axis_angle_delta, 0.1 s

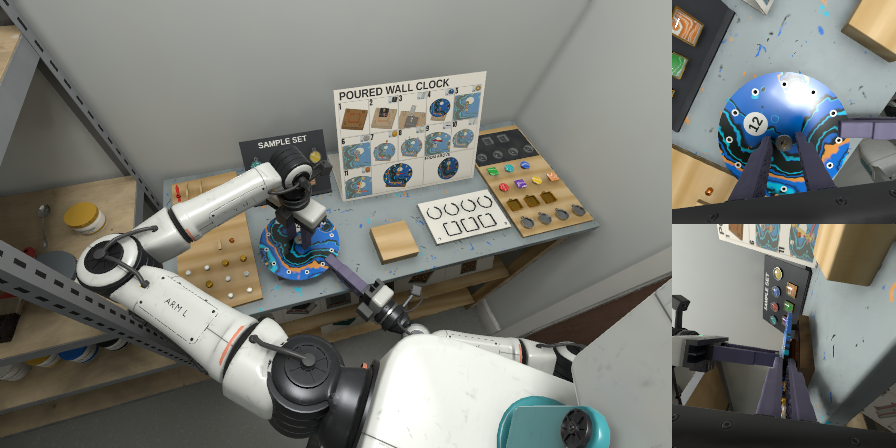R 336 309 42, 39 92 0, 0 0 -100, 6. L 355 401 63, 0 0 -100, -26 -97 0, 35. Base. Camera 23 207 744, 51 16 -85, 36 -93 4

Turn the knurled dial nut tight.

right position: 0.0 0.0 0.0; rotation: -0.12 -0.98 -0.15 0.1; gripper: 0.0
left position: 0.0 0.1 0.0; rotation: -0.23 0.10 0.97 1.1; gripper: 3.7
